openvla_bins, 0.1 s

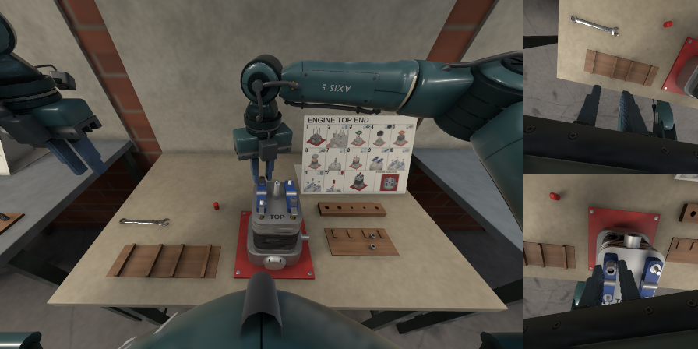R 1 4 418, -1 75 66, 95 -20 24, 21. L -332 -14 334, 0 76 65, 100 -1 0, 29. Base. Head 0 41. Camera 527, 0 -75 -66

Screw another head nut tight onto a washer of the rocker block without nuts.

128 128 128 128 149 147 1 128 128 128 128 128 128 67 128 128 128 128 128
